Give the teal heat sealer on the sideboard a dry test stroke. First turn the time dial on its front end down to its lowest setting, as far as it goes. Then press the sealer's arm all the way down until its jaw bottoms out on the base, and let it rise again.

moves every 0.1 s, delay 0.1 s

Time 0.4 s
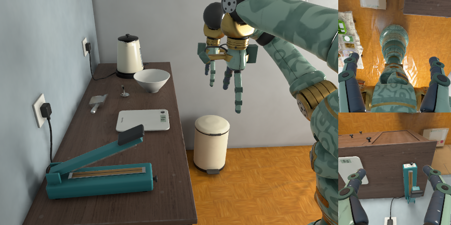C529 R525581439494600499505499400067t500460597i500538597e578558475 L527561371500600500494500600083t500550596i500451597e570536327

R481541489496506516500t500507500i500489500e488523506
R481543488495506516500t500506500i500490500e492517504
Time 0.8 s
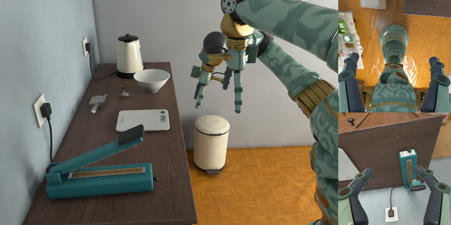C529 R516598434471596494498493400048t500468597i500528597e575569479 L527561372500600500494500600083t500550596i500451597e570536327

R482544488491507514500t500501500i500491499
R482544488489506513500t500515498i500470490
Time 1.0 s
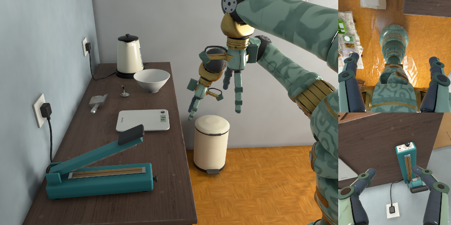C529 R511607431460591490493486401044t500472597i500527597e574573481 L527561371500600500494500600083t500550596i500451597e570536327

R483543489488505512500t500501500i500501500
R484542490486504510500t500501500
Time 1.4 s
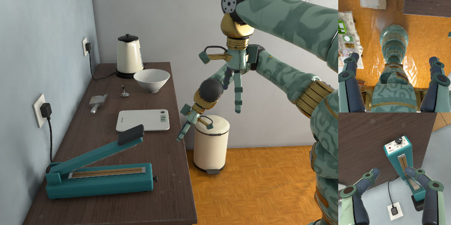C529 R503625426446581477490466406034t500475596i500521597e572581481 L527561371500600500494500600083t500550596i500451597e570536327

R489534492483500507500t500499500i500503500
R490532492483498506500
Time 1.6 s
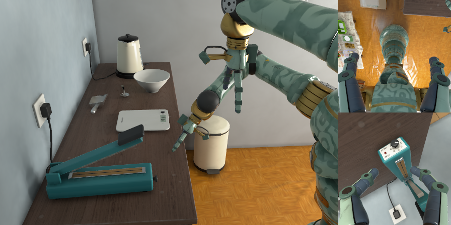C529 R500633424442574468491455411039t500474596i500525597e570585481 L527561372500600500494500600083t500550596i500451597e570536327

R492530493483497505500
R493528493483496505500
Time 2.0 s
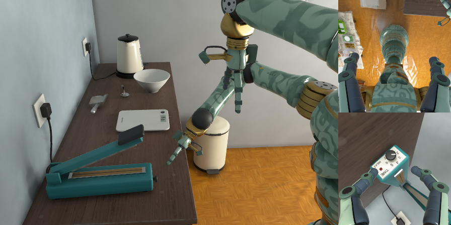C529 R496644421439559448499433425041t500474596i500526597e568592480 L527561372500600500494500600083t500550596i500451597e570536327

R498519495488496504500
R499514495491497503500
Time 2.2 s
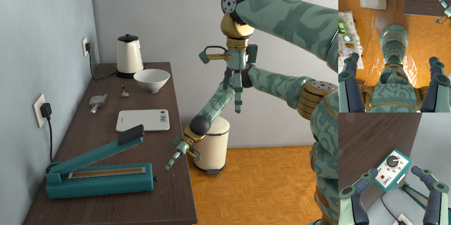C529 R495649420438552440504426432041t500474596i500526597e567596480 L527561372500600500494500600083t500550596i500451597e570536327

R501509496495498502500
R502505498498499501500
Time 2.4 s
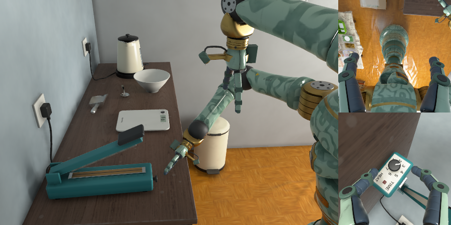C529 R494651419439547436506423437041t500474596i500526597e565598478 L527561372500600500494500600083t500550596i500451597e570536327

hold
hold
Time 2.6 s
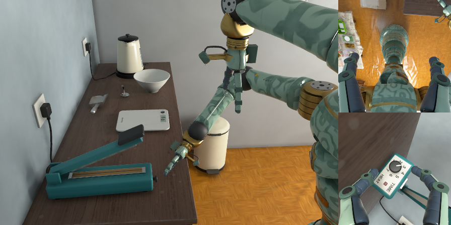C529 R494651419439546436507422438041t500474596i500526597e565599478 L527561372500600500494500600083t500550596i500451597e570536327

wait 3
R504503497
hold
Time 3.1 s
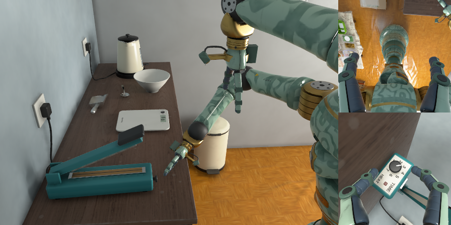C529 R494651419439546436507422437041t500474596i500526597e565598478 L527561371500600500494500600083t500550596i500451597e570536327

hold
hold
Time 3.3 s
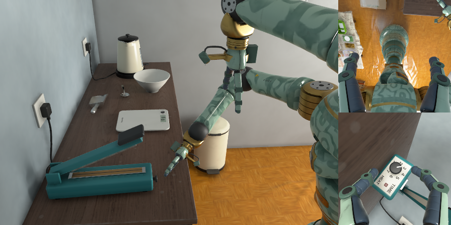C529 R495652419439546436507422437041t500474596i500526597e565599478 L527561372500600500494500600083t500550596i500451597e570536327

R494504494t500505500i500495500
R487506490
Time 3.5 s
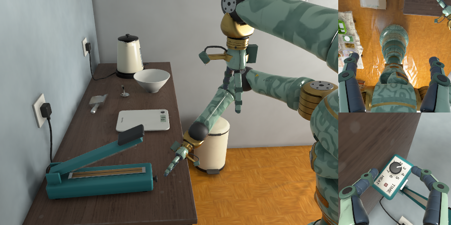C529 R495652419439546436507422437041t500474596i500526597e565599478 L527561372500600500494500600083t500550596i500451597e570536327

R486506490t500505500i500495500
R489505492t500505500i500495500
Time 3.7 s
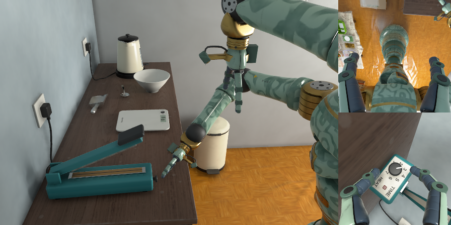C529 R492653417439546436507422438035t500477596i500523597e562600476 L527561372500600500494500600083t500550596i500451597e570536327

R494503494t500505500i500495500
R498503496t500505500i500495500
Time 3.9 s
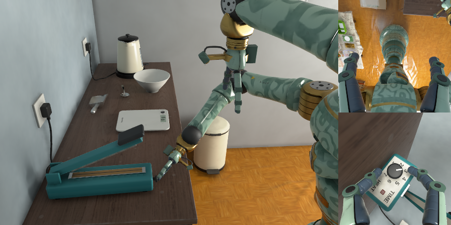C529 R488653416439546436507422437030t500479596i500521597e559600474 L527561371500600500494500600083t500550596i500451597e570536327

Rt500505500i500495500
Rt500505500i500495500
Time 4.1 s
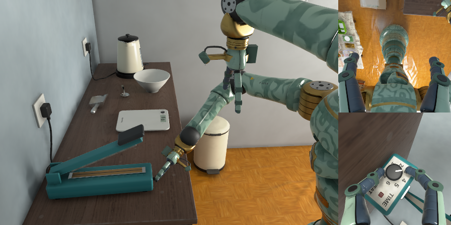C529 R487654415439546436507422437024t500483596i500518597e558600473 L527561371500600500494500600083t500550596i500451597e571536327

Rt500505500i500495500
Rt500501500i500498500
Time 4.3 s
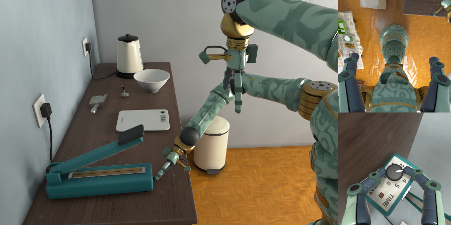C529 R487654415439546436507422437019t500485597i500515597e558600473 L527561372500600500494500600083t500550596i500451597e571536327

Rt500505498i500493497
R502501498500500501500t500510496i500486494
R502501498503500501500t500513495i500483493
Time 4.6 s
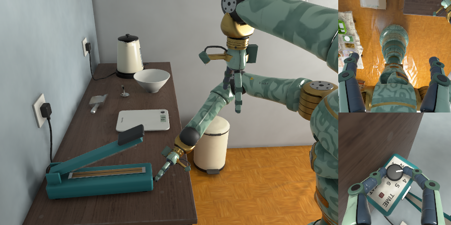C529 R487654415439546436507422437018t500485597i500514597e558600473 L527561371500600500494500600083t500550596i500451597e571536327

R503501498507500501500
R503501498512500502500t500511496i500487495
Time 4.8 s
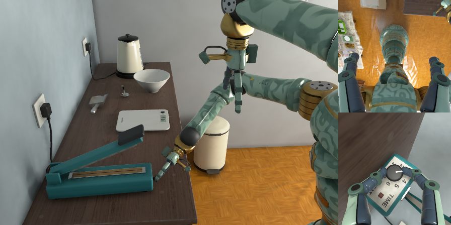C529 R487654415439548437508425435016t500486596i500513596e558601473 L527561371500600500494500600083t500550596i500451597e571536327

R502501498516500502500t500507498i500492498
R502500498518501502500t500506498i500494498
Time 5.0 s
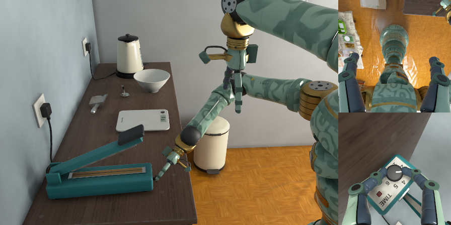C529 R488654415438553442509432428016t500486596i500513596e559602474 L527561371500600500494500600083t500550596i500451597e571536327

R502500498518501502500i500492498
R502500498519500503500t500508497i500490497
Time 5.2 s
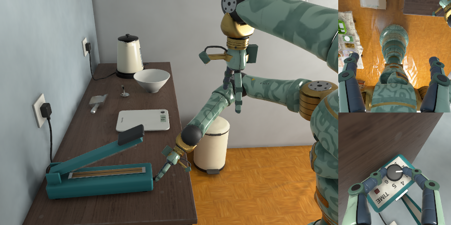C529 R487654415437560450509442419017t500486597i500514597e559603474 L527561371500600500494500600083t500550596i500451597e570536327

R502500498519500503500t500506498i500493498
R502500498519500502500
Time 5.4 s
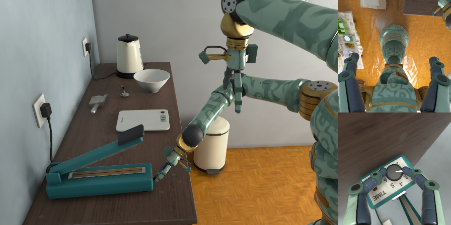C529 R487654415436565459510455411017t500485597i500513597e559603473 L527561372500600500494500600083t500550596i500451597e570536327

R501501498518500502500t500508497i500492497e486489489
R501501499518500502500t500510497i500490497
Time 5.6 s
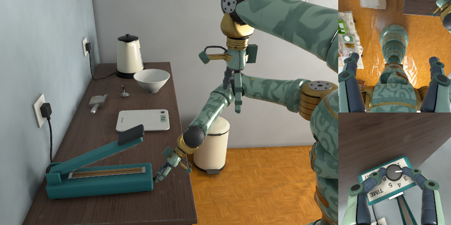C529 R488654415435569469511468406017t500485597i500513597e557602472 L527561372500600500494500600083t500550596i500451597e570536327

R502501498519500502500t500511496i500489496
R502501498519500502500t500512495i500487495
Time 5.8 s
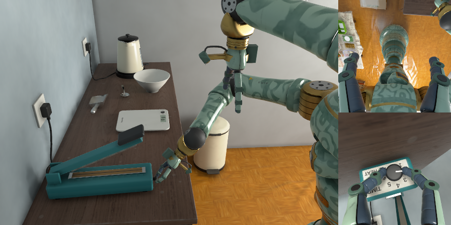C529 R487654415433571478511481402017t500485597i500513597e555600470 L527561372500600500494500600083t500550596i500451597e571536327

R501500498519500502500t500513495i500486494
R501501498519500502500i500485494
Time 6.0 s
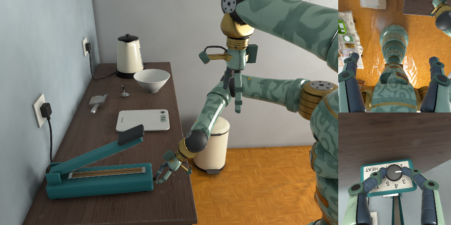C529 R488654414432573489511495401016t500486597i500513596e552599468 L527561372500600500494500600083t500550596i500451597e570536327

R501501498519500502500
R501501498519499502500
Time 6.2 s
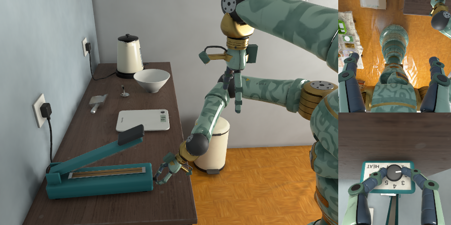C529 R488654414431572499511509401015t500486597i500512596e550599465 L527561372500600500494500600083t500550596i500451597e570536327

R501501498519499502500i500486494
R501501498519500502500
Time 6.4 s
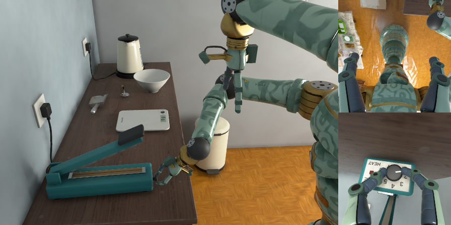C529 R488654414430571509511524403015t500486597i500512596e547598462 L527561372500600500494500600083t500550596i500451597e570536327

R501501498518500502500e486493479
R501501498518500502500
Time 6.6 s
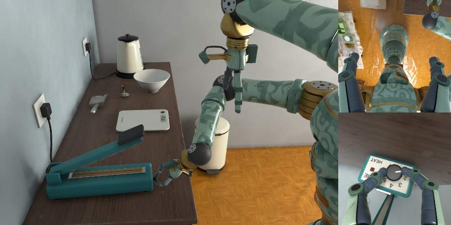C529 R488654414429568519511537408015t500486597i500512596e545598458 L527561372500600500494500600083t500550596i500451597e571536327

R501501498519500502500
R501501498519500502500
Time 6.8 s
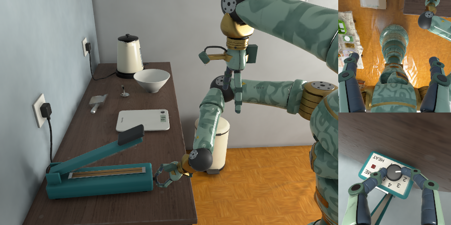C529 R488654414428563528510549414015t500486597i500512596e542597454 L527561371501600500494500600083t500550596i500451597e571536327

R501501498519500502500
R501501498518500502500
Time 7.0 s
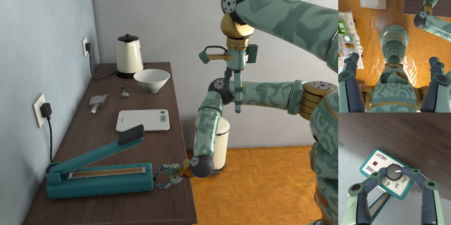C529 R488654414427558537509561421015t500486597i500513596e540598450 L527561371500600500494500600083t500550596i500451597e571536327

R501502499517499502500
R501502499514499501500
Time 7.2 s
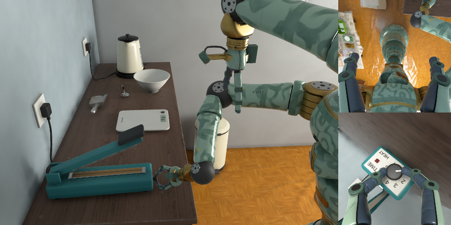C529 R488654414426551544508571430015t500486597i500513596e539598446 L527561371500600500494500600083t500550596i500451597e571536327

R501501499510500501500
R500502499506500500500
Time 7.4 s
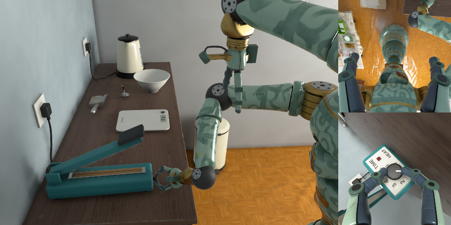C529 R488654414425546548507578437015t500486597i500513596e538599443 L527561371500600500494500600083t500550596i500451597e571536327

R500502500502500500500
hold
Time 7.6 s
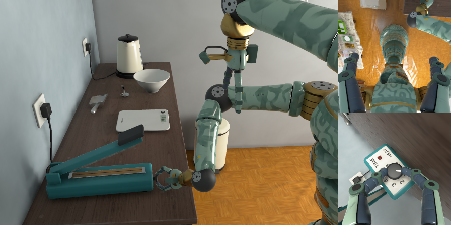C529 R488654414425544550507580440015t500487596i500513596e537599441 L527561371500600500494500600083t500550596i500451597e571536327

hold
R501502499t500506498i500492498
R502501499t500501500i500499500
R505500499t500498500i500502500
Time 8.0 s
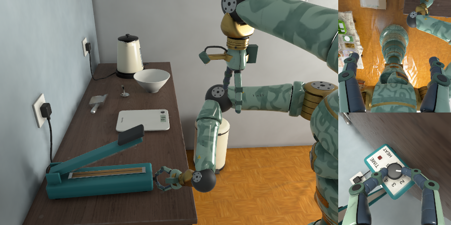C529 R488654414425544550507580440015t500487597i500513596e537599441 L527561371500600500494500600083t500550596i500451597e570536327

R508498499t500496500i500504500
R511497499496500499500t500491500i500509500
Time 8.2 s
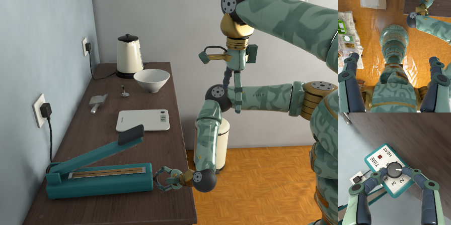C529 R488653413425544550507580440017t500486597i500513597e537599441 L527561371501600500494500600083t500550596i500451597e570536327

R512495500491500499500t500492500i500508500
R511493502488500498500
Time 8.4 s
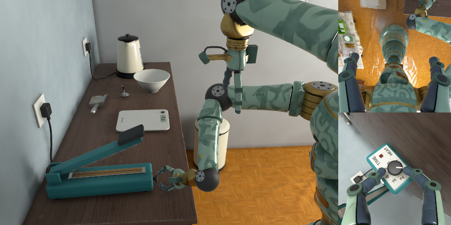C529 R490652413425545549507578438023t500482597i500516597e537599442 L527561371500600500494500600083t500550596i500451597e571536327

R510491503486500498500e506486517
R509490504485500498500
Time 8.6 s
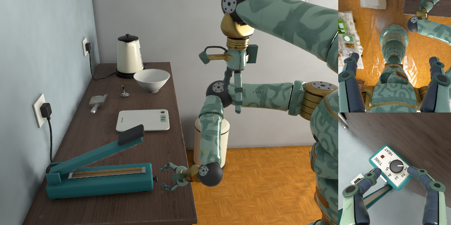C529 R493651413426550544508573432032t500478597i500521597e539597446 L527561371500600500494500600083t500550596i500451597e571536327

R508489505485500498500
R507491506487500499500
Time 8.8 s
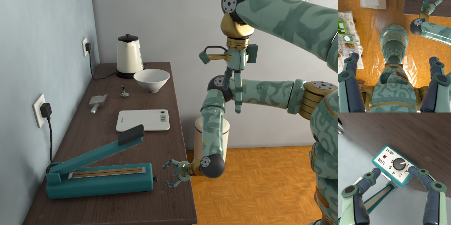C529 R494648414427556539509564424034t500477597i500522597e540595450 L527561371500600500494500600083t500550596i500451597e571536327

R505493505490500499500
R503496503
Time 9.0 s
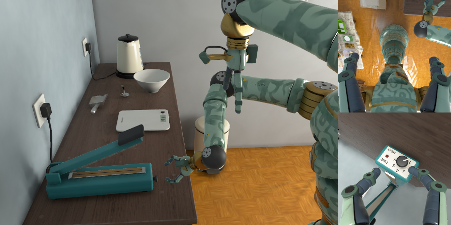C529 R496646415427560533510556418034t500477597i500522597e543593455 L527561371500600500494500600083t500550596i500451597e571536327

hold
hold
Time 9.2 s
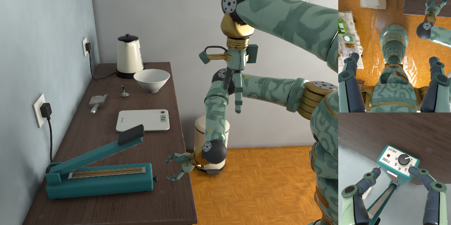C529 R496645415428562530510553416034t500477597i500522597e544593457 L527561371500600500494500600083t500550596i500451597e571536327

hold
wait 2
R501501503
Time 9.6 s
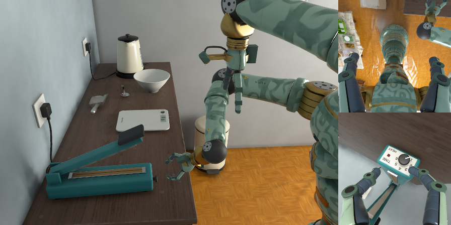C529 R496645415428562530510553416034t500477597i500522597e544593457 L527561371500600500494500600083t500550596i500451597e571536327

hold
hold
